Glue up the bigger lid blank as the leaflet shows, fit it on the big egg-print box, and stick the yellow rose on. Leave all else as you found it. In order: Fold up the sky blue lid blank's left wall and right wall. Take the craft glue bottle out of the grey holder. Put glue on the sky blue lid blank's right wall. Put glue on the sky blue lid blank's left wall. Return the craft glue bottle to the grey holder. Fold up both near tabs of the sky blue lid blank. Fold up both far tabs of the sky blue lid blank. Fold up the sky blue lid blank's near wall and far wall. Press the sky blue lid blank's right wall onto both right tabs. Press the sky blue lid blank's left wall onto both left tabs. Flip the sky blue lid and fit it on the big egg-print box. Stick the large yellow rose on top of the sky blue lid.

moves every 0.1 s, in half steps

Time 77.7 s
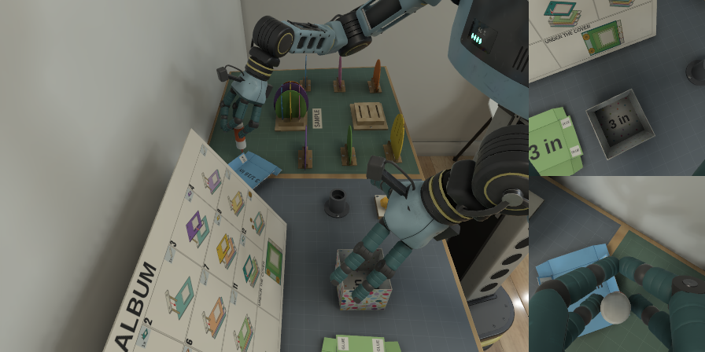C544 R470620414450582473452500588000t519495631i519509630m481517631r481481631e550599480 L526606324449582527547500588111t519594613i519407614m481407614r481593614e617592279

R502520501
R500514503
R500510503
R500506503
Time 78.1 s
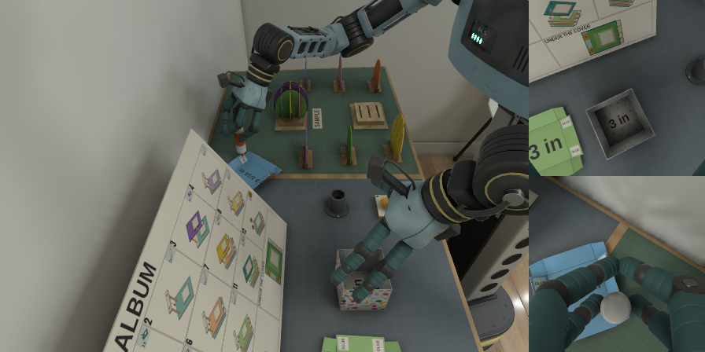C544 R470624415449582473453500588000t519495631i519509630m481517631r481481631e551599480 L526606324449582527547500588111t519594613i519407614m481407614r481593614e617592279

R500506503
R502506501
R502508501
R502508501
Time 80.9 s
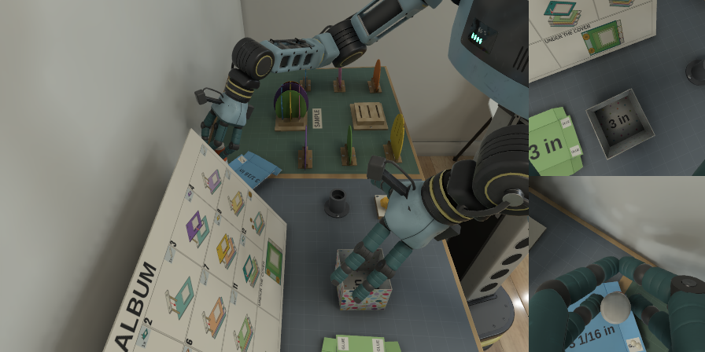C544 R459626402450582473453500588000t519495631i519508631m481517631r481481631e543598466 L526606324449582527547500588111t519594613i519407614m481407614r481593614e617592279

R498484499
R502480501
hold
hold
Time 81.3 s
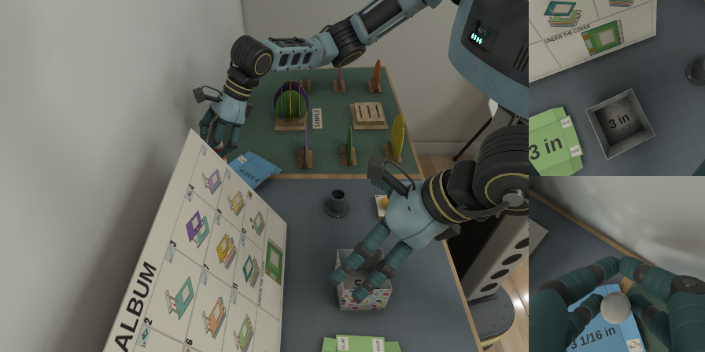C544 R459624402449582473453500588000t519495631i519508631m481517631r481481631e543598465 L526606324449582527547500588111t519594613i519407614m481407614r481593614e617592279

R502498501
hold
R507498495
R534494474i500497499e503504497
R562492450e508510491
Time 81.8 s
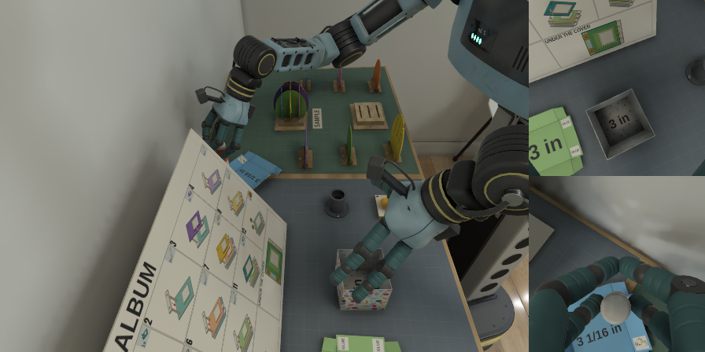C544 R462623399449582473453500588000t519495631i519509631m481517631r481481631e543598465 L526606324449582527547500588111t519594613i519407614m481407614r481593614e617592279

R579490436
R579490434
R567494444
R555496455
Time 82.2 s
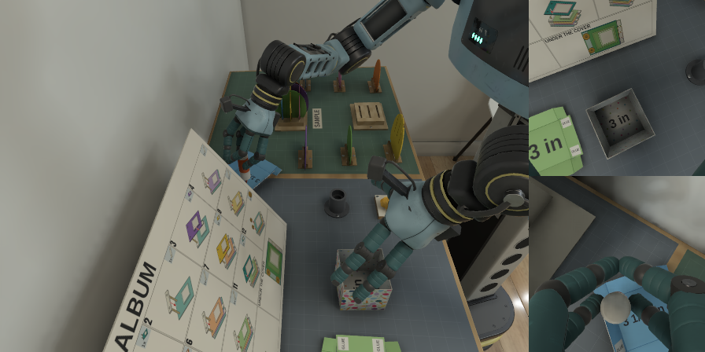C544 R475622388449582473453500588000t519495631i519509631m481517631r481481631e545601462 L526606324449582527547500588111t519594613i519407614m481407614r481593614e617592280

R534502474
R518508489
R504510498
R503510500
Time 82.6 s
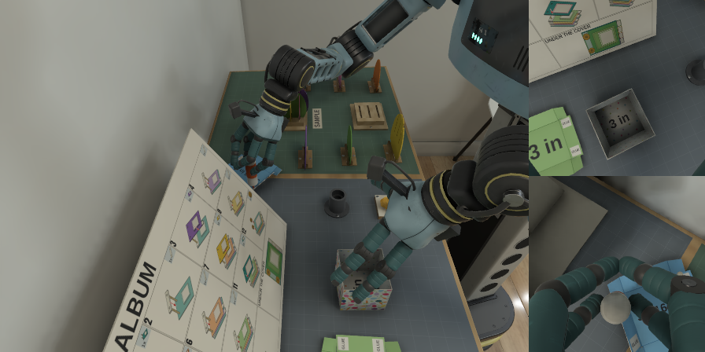C544 R478623385449582473453500588000t519495631i519509631m481517631r481481631e546603460 L526606324449582527547500588111t519594613i519407614m481407614r481593614e617592280

R503508500
R504506501
R504506501
R503508500
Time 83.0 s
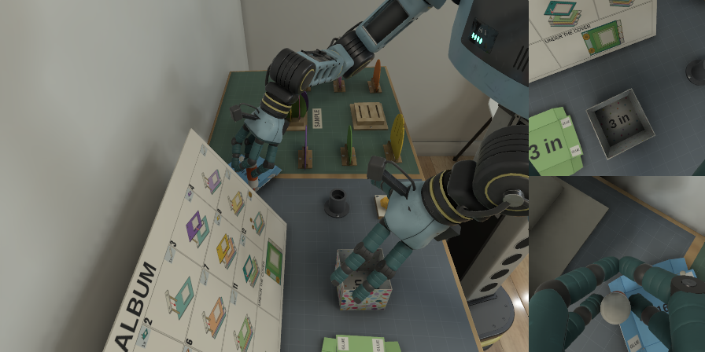C544 R478625385449582473453500588000t519495631i519509631m481517631r481481631e547603460 L526606324449582527547500588111t519594613i519407614m481407614r481593614e617592280

R503508500
R503508500
R503506500
R503506500
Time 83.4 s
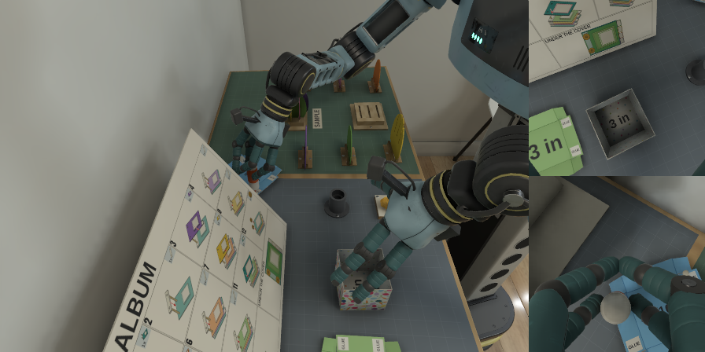C544 R478626385449582473453500588000t519495631i519509631m481517631r481481631e548604460 L526606324449582527547500588111t519594613i519407614m481407614r481593614e617592280

R503504503
R503502503
hold
R502498501
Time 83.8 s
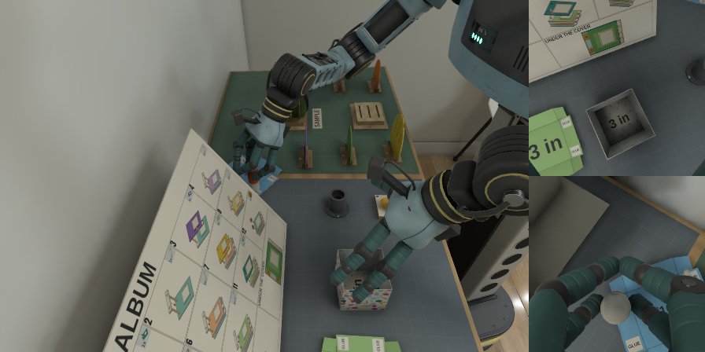C544 R479627385449582473453500588000t519495631i519509631m481517631r481481631e548604460 L526606324449582527547500588111t519594613i519407614m481407614r481593614e617592280

R502488507
R504480511
R505490512
R506506511
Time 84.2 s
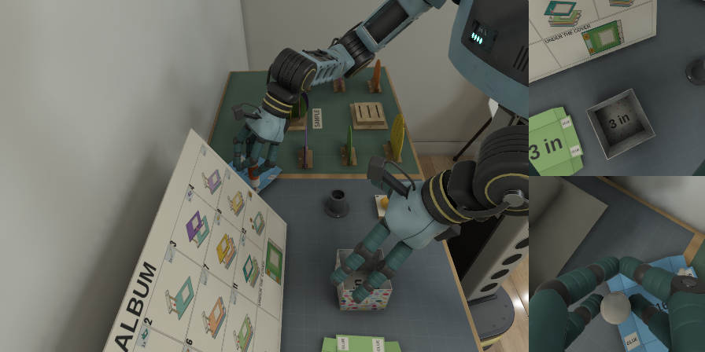C544 R479625386449582473453500588000t519495631i519509631m481517631r481481631e548604461 L526606324449582527547500588111t519594613i519407614m481407614r481593614e617592280

R505502510
R506484508
R523480525e503496527
R541488544
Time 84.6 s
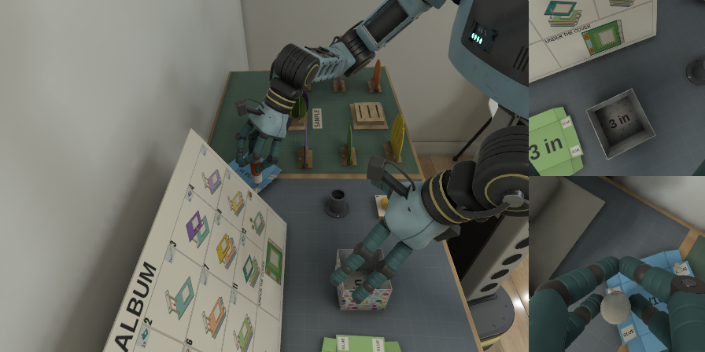C544 R481623389449582473453500588000t519495631i519509631m481517631r481481631e548604463 L526606324449582527547500588111t519594613i519407614m481407614r481593614e617592280

R549498553
R543504548
R528514529
R514520515
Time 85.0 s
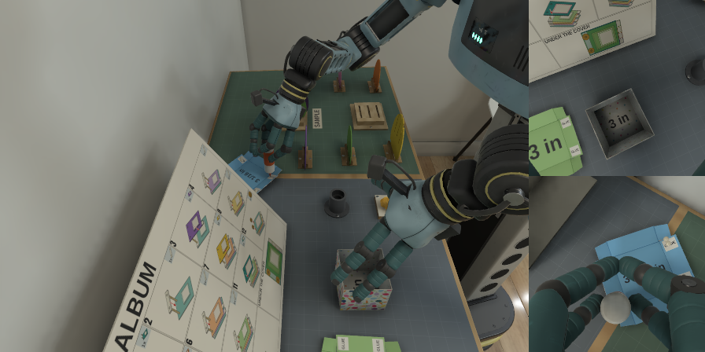C544 R488625396449582472453500588000t519495631i519509631m481517631r481481631e554605472 L526606324449582527547500588111t519594613i519407614m481407614r481593614e617592280

R508508507
R506490508
R508494509
R508508509
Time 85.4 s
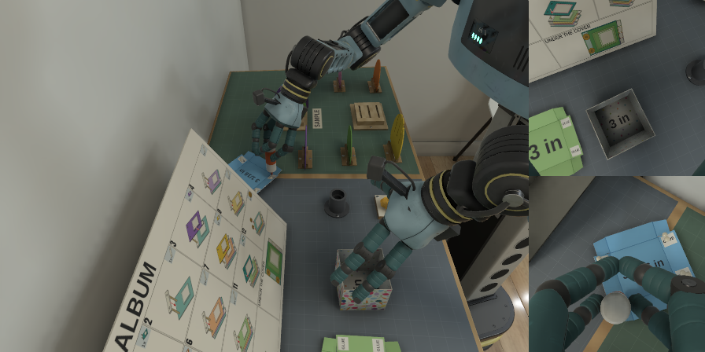C544 R489625397449582473453500588000t519495631i519509631m481517631r481481631e555605474 L526606324449582527547500588111t519594613i519407614m481407614r481593614e617592280

R508502507
R505482504
R502460501
R502450501
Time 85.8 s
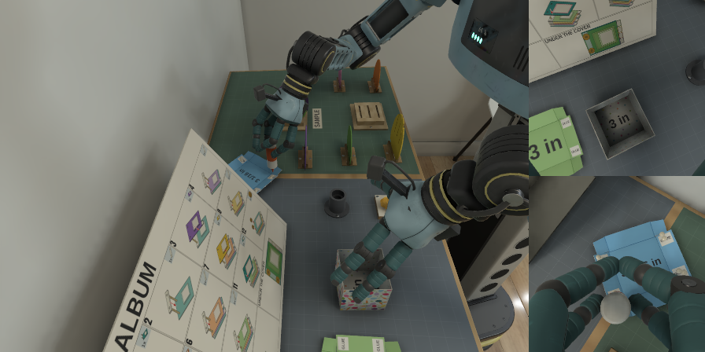C544 R489622398449582473453500588000t519495631i519509631m481517631r481481631e555605474 L526606324449582527547500588111t519594613i519407614m481407614r481593614e617592280

R503462500
R503480500
R502494501
hold
hold
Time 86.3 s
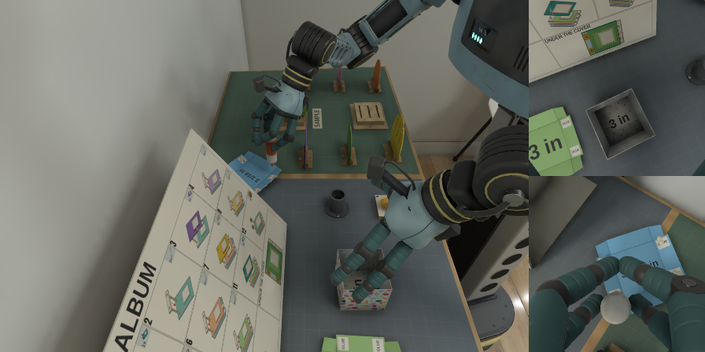C544 R489618398449582473453500588000t519495631i519509631m481517631r481481631e553604473 L526606324449582527547500588111t519594613i519407614m481407614r481593614e617592280

hold
hold
R520494486500496500500e494498498
R543488469500490500500
R565482450500484500500
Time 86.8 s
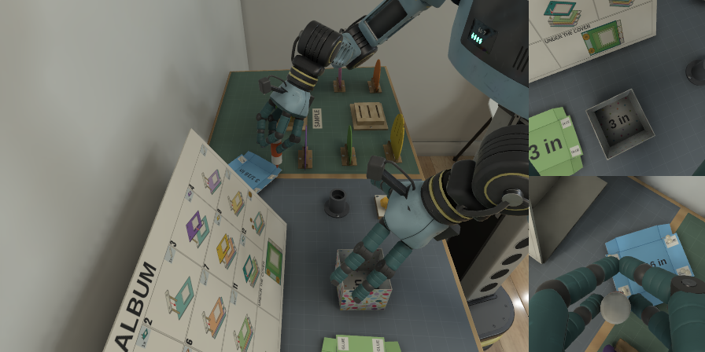C544 R494617394450582471449500586000t519495631i519509631m481517631r481481631e552604473 L526606324449582527547500588111t519594613i519407614m481407614r481593614e617592280

R578480441501482498500
R588478433501480498500
R590478430500478500500
R591478429498476499500
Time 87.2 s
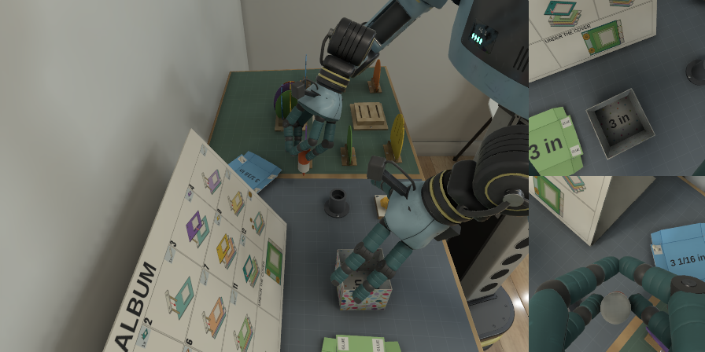C544 R509613382454582465439499579000t519495631i519509631m481517631r481481631e552606466 L526606324449582527547500588111t519594613i519407614m481407614r481593614e617592279

R590480430498478499500e492506451
R582490439498480499500
R567504450500484500500
R543522469500488500500
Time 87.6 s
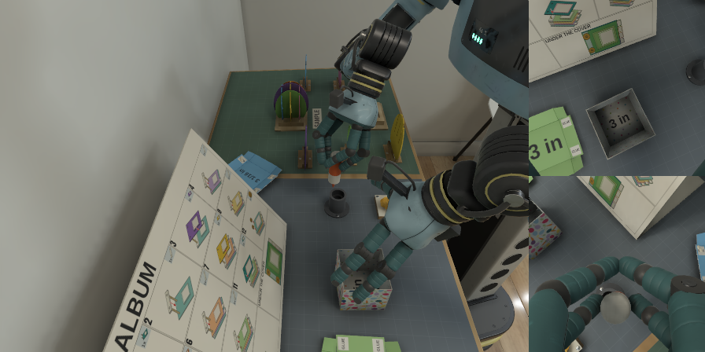C544 R523612371459582460430500571000t519495631i519509631m481517631r481481631e551607458 L526606324449582527547500588111t519594613i519407614m481407614r481593614e617592280

R520534486
R507536498
R502530504
R502518504
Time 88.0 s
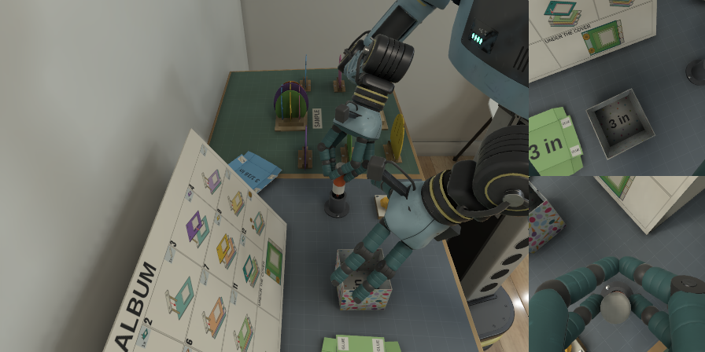C544 R525618370460582460429500570000t519495631i519509631m481517631r481481631e554609459 L526606324449582527547500588111t519594613i519407614m481407614r481593614e617592280

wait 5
R500498503
hold
hold
hold
R502504504
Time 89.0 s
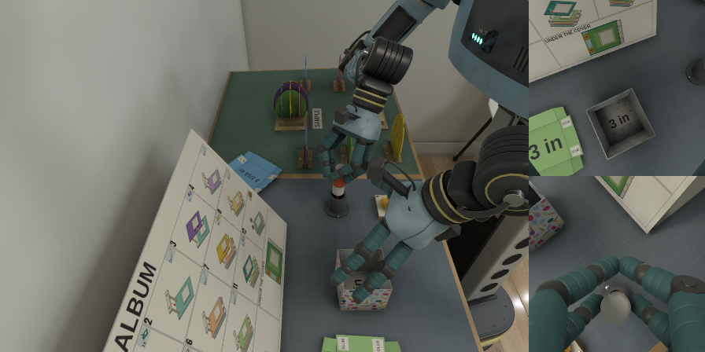C544 R524619370460582459429500570000t519495631i519509631m481517631r481481631e554609459 L526606324449582527547500588111t519594613i519407614m481407614r481593614e617592280

R502508504
R503514503
R502518501
R502520501
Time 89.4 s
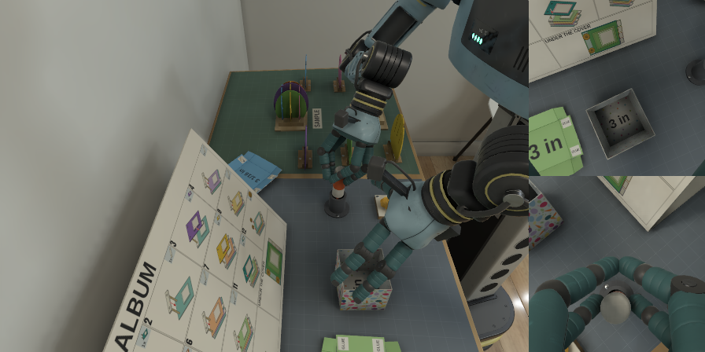C544 R525621370460582459429500570000t519495631i519509631m481517631r481481631e555610460 L526606324449582527547500588111t519594613i519407614m481407614r481593614e617592280

R502520501
R502516501
R502512501
hold
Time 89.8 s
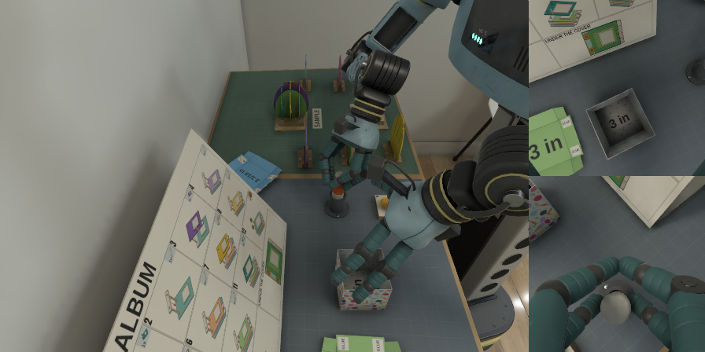C544 R525624370460582460429500570000t519495631i519509631m481517631r481481631e556610461 L526606324449582527547500588111t519594613i519407614m481407614r481593614e617592280

hold
hold
Rt500496502i500502501m500500501r500501501
Rt500470506i500527505m500521504r500480504
Rt500447503i500554502m500545501r500459501
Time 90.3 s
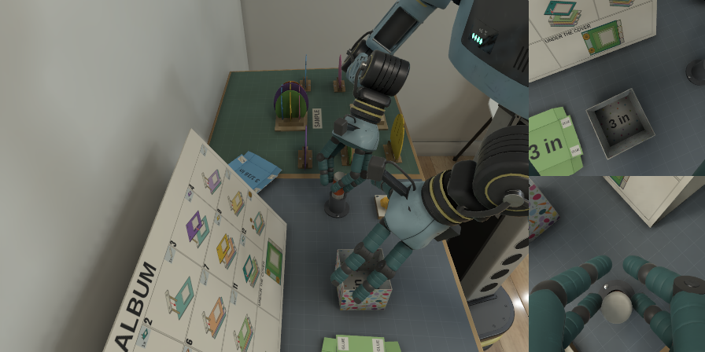C544 R525625370460582460429500570023t519480635i519519634m481526633r481474634e557610461 L526606324449582527547500588111t519594613i519407614m481407614r481593614e617592280

Rt500444497i500560496m500551496r500450496
Rt500458492
Ri500522493m500520494
Rt500491496i500508496
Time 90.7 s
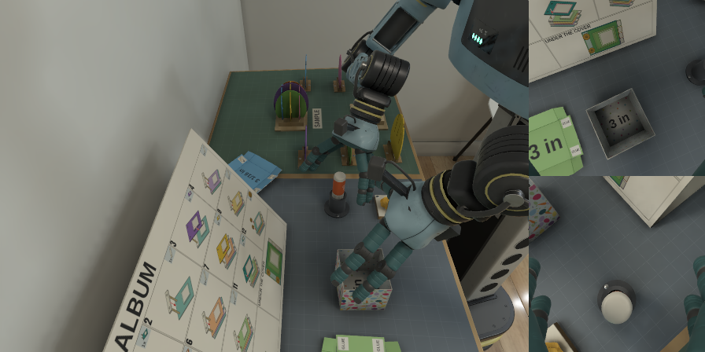C544 R525625370460582459429500570112t519429629i519570629m481569629r481431629e557610461 L526606324449582527547500588111t519594613i519407614m481407614r481593614e617592280

hold
Rt500500499i500500499
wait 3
R502490504
R502472504
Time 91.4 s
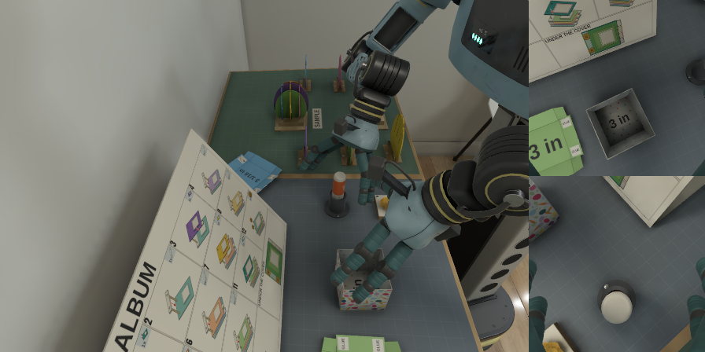C544 R525624370460582459429500570112t519429628i519571628m481571629r481429629e557610461 L526606324449582527547500588111t519594613i519407614m481407614r481593614e617592280

R502448501e479488484
R502428501e470484474
R486426517e469480487
R456438544e474478517
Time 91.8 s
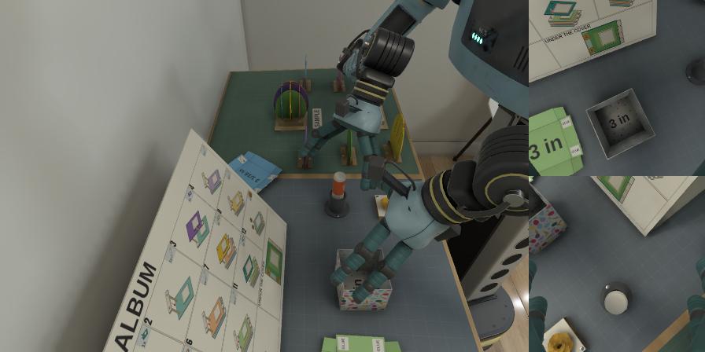C544 R524613371460582459429500570112t519429628i519571628m481571629r481429629e552608458 L526606324449582527547500588111t519594613i519407614m481407614r481593614e617592280

R430462571500498500500e484478552
R412486588e495480575
R409508593500498500500
R410526591499498502500
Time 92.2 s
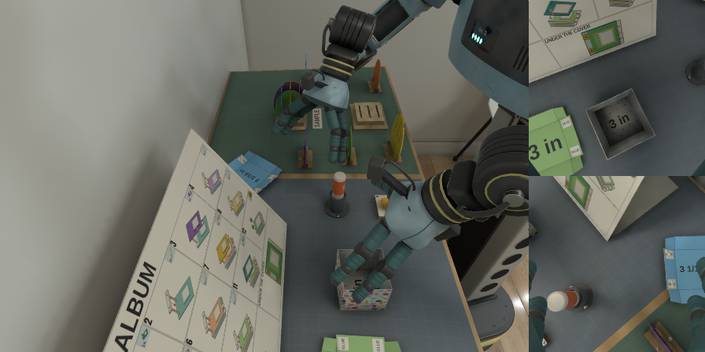C544 R509610384461582459428500569112t519429628i519571628m481571628r481429629e551604469 L526606324449582527547500588111t519594613i519407614m481407614r481593614e617592280

R414542587
R418556582499498502500
R425566577
R431570570
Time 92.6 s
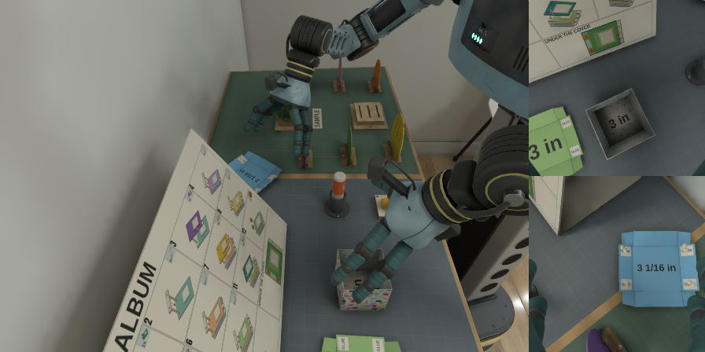C544 R496617398461582457427501568112t519429628i519571628m481571628r481429629e555602481 L526606324449582527547500588111t519594613i519407614m481407614r481593614e617592280

R442566561502500501500
R452558549
R467540535
R484522518
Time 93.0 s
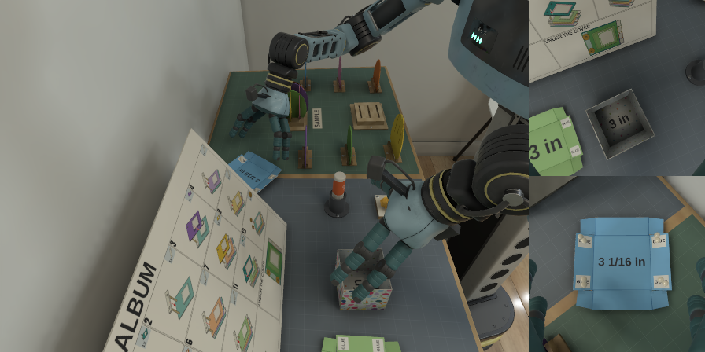C544 R484630409462582457426501568112t519429628i519571628m481571628r481429629e558601485 L526606324449582527547500588111t519594613i519407614m481407614r481593614e617592279

hold
hold
hold
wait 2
R504498498
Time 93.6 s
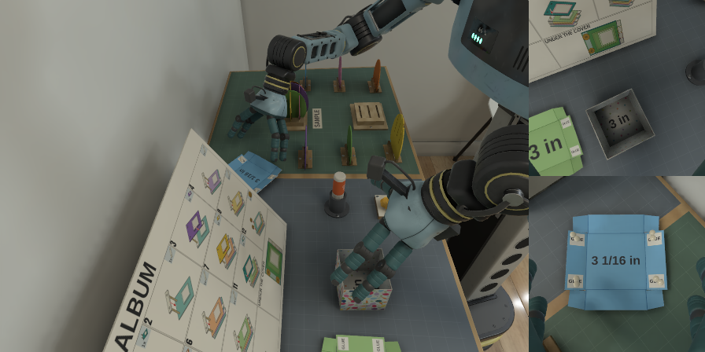C544 R484631409461582458427500568112t519429628i519571628m481571628r481429629e558601485 L526606324449582527547500588111t519594613i519407614m481407614r481593614e617592280

hold
hold
hold
R502518501500498500500
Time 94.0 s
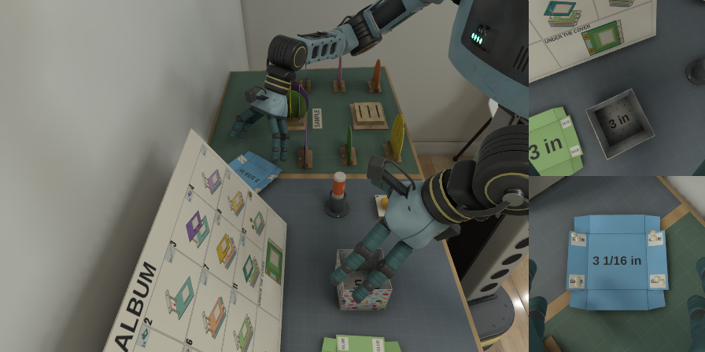C544 R484631409461582458427500568112t519429628i519571628m481571628r481429629e558601485 L526606324449582527547500588111t519594613i519407614m481407614r481593614e617592280

R502538501
R503554500
R503558500
R503548500
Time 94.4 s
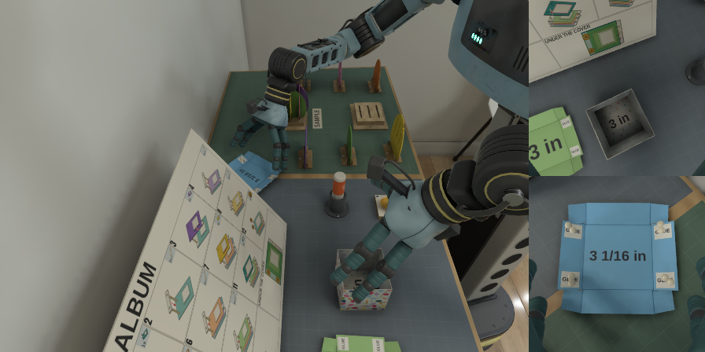C544 R484639409462582457426500567112t519429628i519571628m481571628r481429629e560603485 L526606324449582527547500588111t519594613i519407614m481407614r481593614e617592280

R502534501
R502522501e502500501
R502514501
R502506501
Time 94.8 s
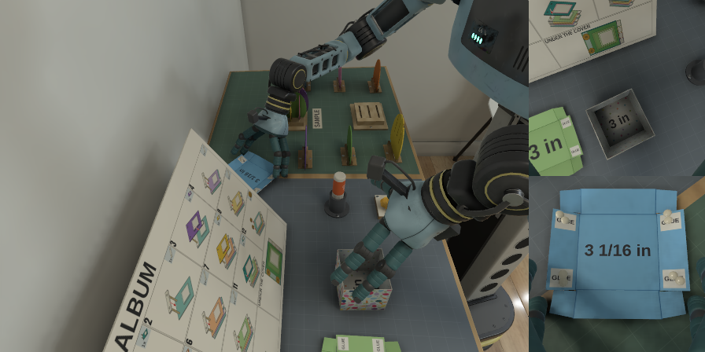C544 R484644409462582457426500567112t519429628i519571628m481571628r481429628e561604484 L526606324449582527547500588111t519594613i519407614m481407614r481593614e617592280

hold
hold
R500500500t500505503i500496503m500493503r500506503
R497500497t500511503i500490503m500487503r500512503
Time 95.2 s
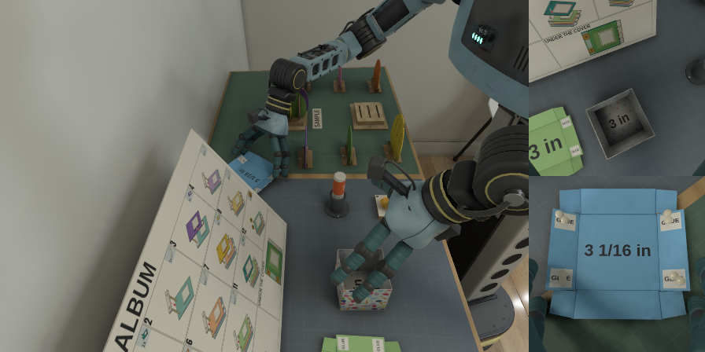C544 R484644409461582458426500567112t519431629i519569629m481570629r481430629e561604484 L526606324449582527547500588111t519594613i519407614m481407614r481593614e617592280

Rt500512503i500489503r500513503
R498500499t500511501i500489501r500511502
Rt500512500i500488500m500497502r500505502
R500500500t500511500i500489500r500502502
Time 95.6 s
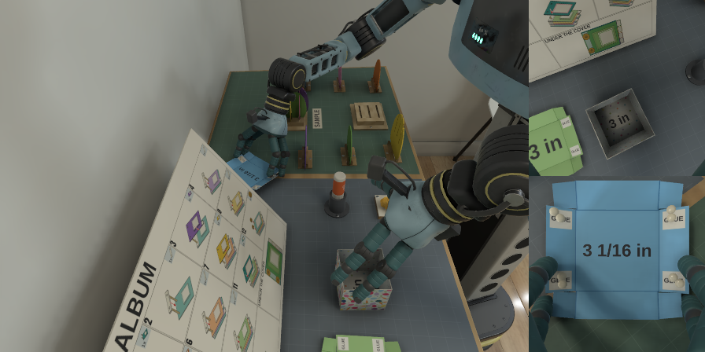C544 R483644409462582458426500567092t519447631i519555631m481565630r481436630e560604484 L526606324449582527547500588111t519594613i519407614m481407614r481593614e617592280

Rt500511500i500489500
R500500500t500511500i500489500m500498501r500501501
R500498500t500511500i500489500m500498501
R500494500t500511500i500489500
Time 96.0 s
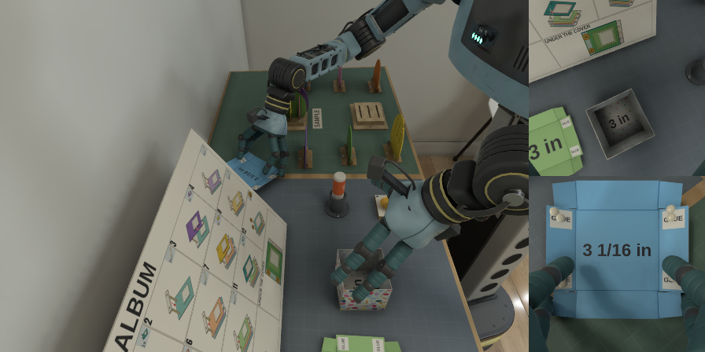C544 R483643408462582458426500567067t519460631i519543631m481565631r481435631e560604484 L526606324449582527547500588111t519594613i519407614m481407614r481593614e617592280

R502492501t500511500i500489500
R503490500t500512500i500489500m500499501
R503490500t500505499i500488499m500499500
R502492501t500506499i500495499
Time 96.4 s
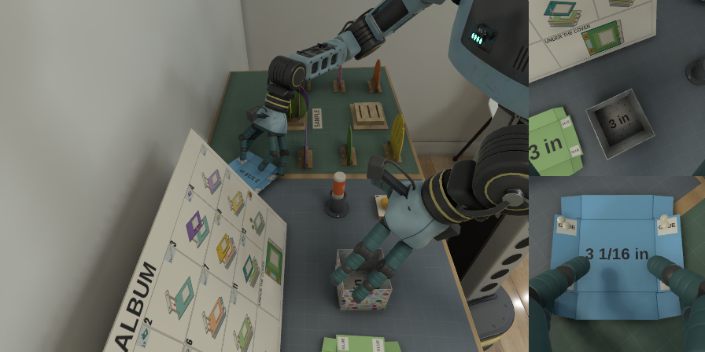C544 R483642408462582458426500567043t519471631i519530631m481564631r481436631e560603484 L526606324449582527547500588111t519594613i519407614m481407614r481593614e617592280

R502494501t500503500i500495500m500500499
R502494501t500502500i500498500m500497501r500504501
Rt500504499i500493499m500491503r500510503
Rt500505499i500491498m500489504r500512503
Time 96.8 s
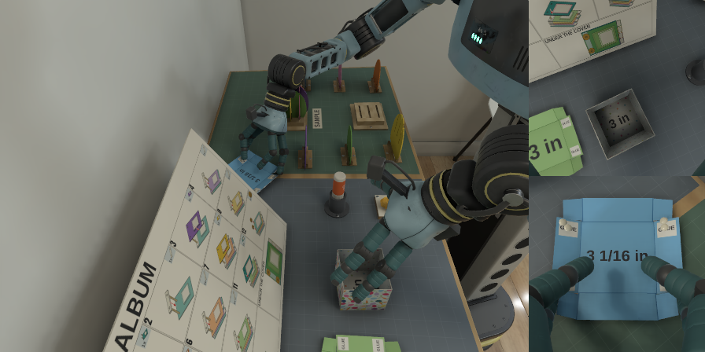C544 R483641408462582457426500567037t519474631i519527631m481562632r481439632e560603484 L526606324449582527547500588111t519594613i519407614m481407614r481593614e617592280

R502500501t500506499i500490498m500489503r500512502
Rt500505499m500491501r500509501
Ri500495499m500493500r500507500
Ri500496500m500494500r500505500
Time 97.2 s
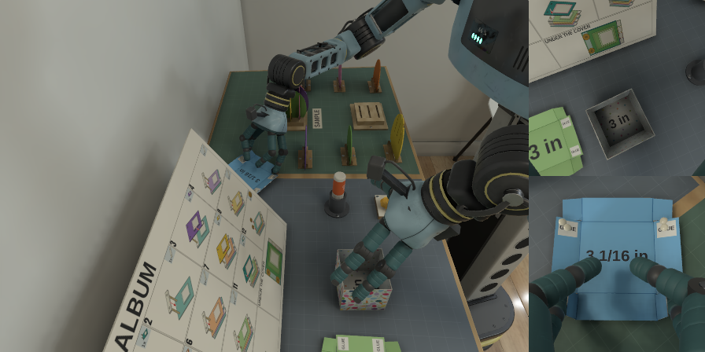C544 R483642408462582457426500567021t519481629i519518629m481550634r481451634e560603484 L526606324449582527547500588111t519594613i519407614m481407614r481593614e617592280

R502500501m500495499r500504499
Rr500503499
R502502501m500497499r500503499
Rm500497499r500503499
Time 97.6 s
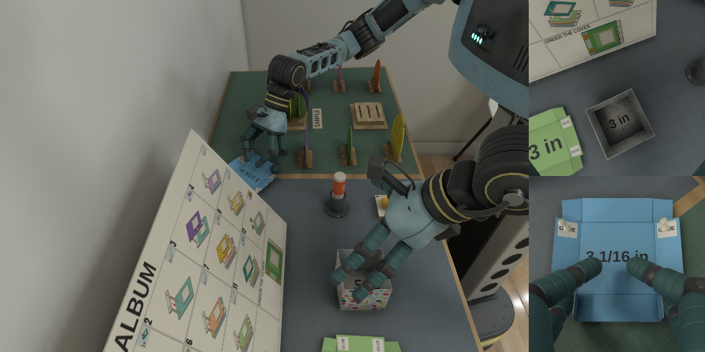C544 R483642409462582457426500567018t519481629i519515629m481546633r481454633e560603484 L526606324449582527547500588111t519594613i519407614m481407614r481593614e617592280

Rr500503500
Rm500498500
R504496501m500498500r500502500
R503492503r500502500
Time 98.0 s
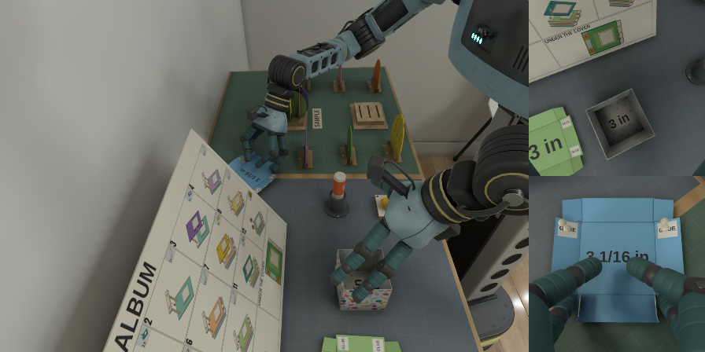C544 R484642409462582457426500567018t519481629i519515629m481544633r481456633e560603484 L526606324449582527547500588111t519594613i519407614m481407614r481593614e617592280

R503494503
hold
hold
hold
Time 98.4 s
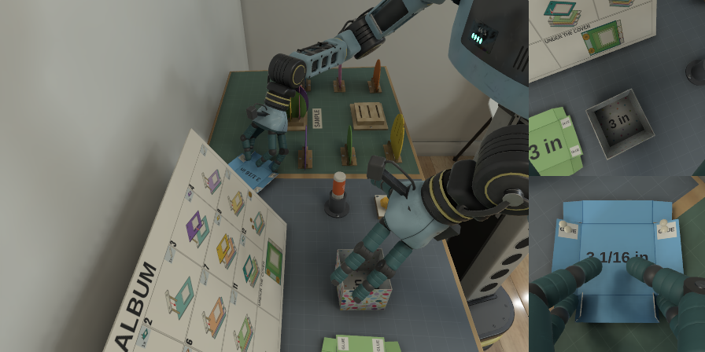C544 R484641409462582457426500567018t519481629i519515629m481544633r481457632e560603485 L526606324449582527547500588111t519594613i519407614m481407614r481593614e617592280

hold
R502498501
R503498503
hold
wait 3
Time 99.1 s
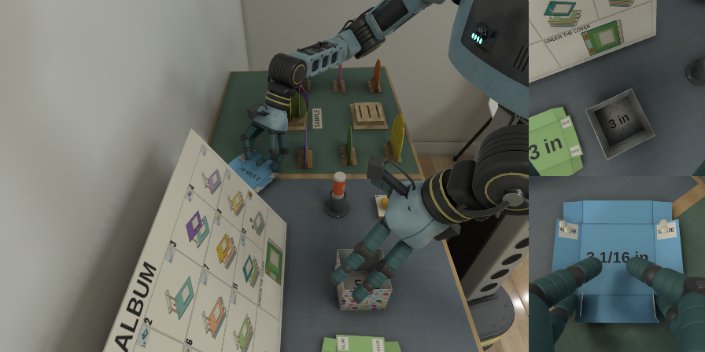C544 R484641409462582457426500567018t519481629i519515629m481544633r481457632e560603485 L526606324449582527547500588111t519594613i519407614m481407614r481593614e617592280

R500498500
hold
hold
R502500501
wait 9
Rt500498501i500503501m500501500r500499500
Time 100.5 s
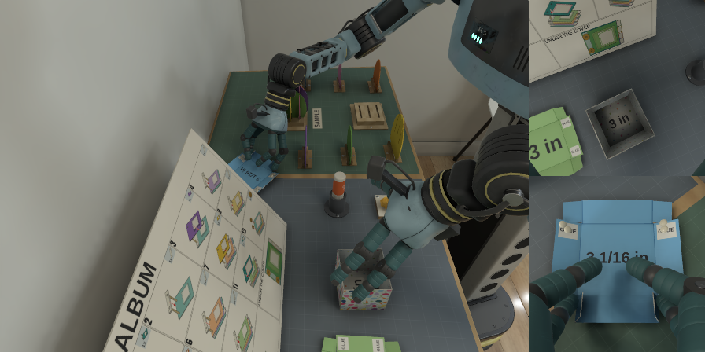C544 R484641409462582457426500567018t519481629i519515629m481544633r481457632e560603485 L526606324449582527547500588111t519594613i519407614m481407614r481593614e617592280

Rt500482505i500520505m500509500r500490500
Rt500463503i500542503m500521498r500478498
Rt500454498i500548499m500526496r500474496
Rt500466495i500540495
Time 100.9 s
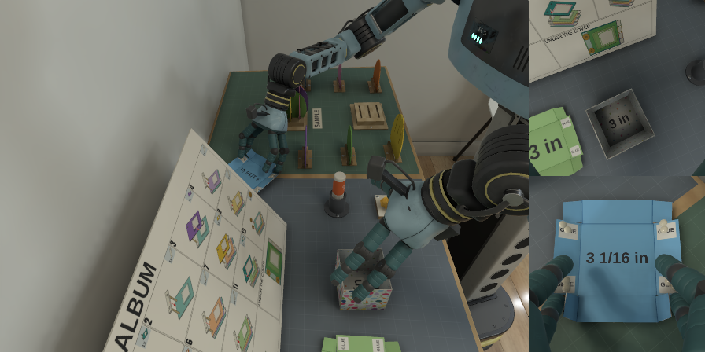C544 R484641409462582457426500567083t519448633i519547634m481560632r481440632e560603485 L526606324449582527547500588111t519594613i519407614m481407614r481593614e617592280

Rt500481495
Rr500495498
Rt500497499
R500490500
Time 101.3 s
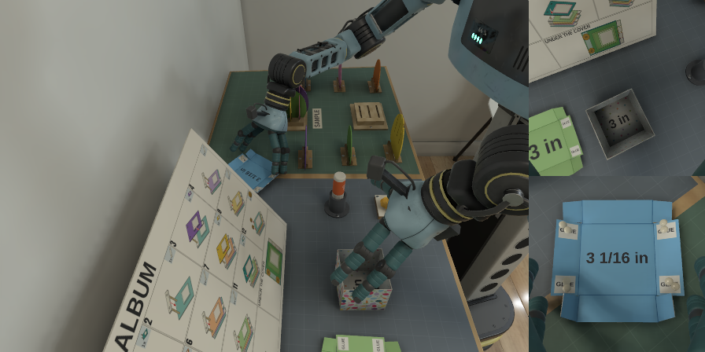C544 R484641409462582457426500567112t519430629i519570629m481571629r481429629e560603485 L526606324449582527547500588111t519594613i519407614m481407614r481593614e617592280

R497464497
R485450484504500495500
R459460456516500485500
R437480429525500477500
